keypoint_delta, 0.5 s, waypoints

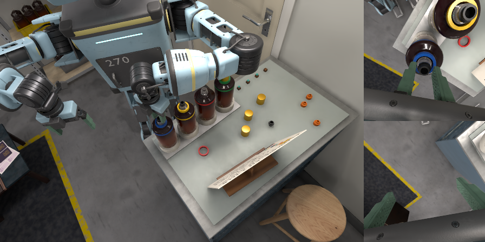R -457 623 377, 0 100 0, 99 0 13, 110. L -177 672 430, 0 100 0, 84 0 -55, 29. Base. Camera 910, -12 85 51, 99 14 0

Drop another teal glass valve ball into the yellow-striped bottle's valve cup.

R500500500 L541479507497500504503500498 B500500500
